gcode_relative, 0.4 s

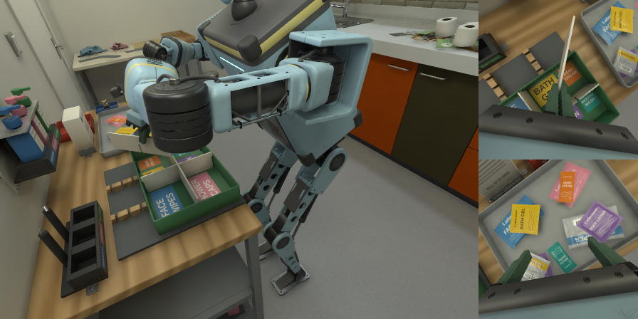R 397 -446 934, 40 -14 -91, -34 -94 -1, 110. L 456 -44 968, 30 -30 -90, -70 -71 0, 3. Base. Camera 440 701 1352, -29 -75 -59, -90 42 -9

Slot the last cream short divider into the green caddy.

T2 G91 G1 X-29.9 Y-12.5 Z-0.7 A0.1 B-0.1 C16.7 S0.3
